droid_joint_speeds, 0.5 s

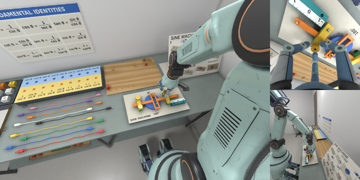R joints 11 10 125 4 35 -109, 350 -74 70, 1 0 -100, -8 100 0, 34, tips 0 -25 146, 22 13 147, -22 13 146. Torso joints 199. Base. Camera 45 193 635, 53 -13 -84, -24 -97 0

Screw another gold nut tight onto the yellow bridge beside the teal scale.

[0.00, 0.00, 0.00, 0.00, 0.01, -1.85, 0.86, 0.000, 0.017, 0.002, -0.015, -0.009, 0.000, 0.013, -0.008, 0.002, 0.000, 0.000, 0.000, 0.000]
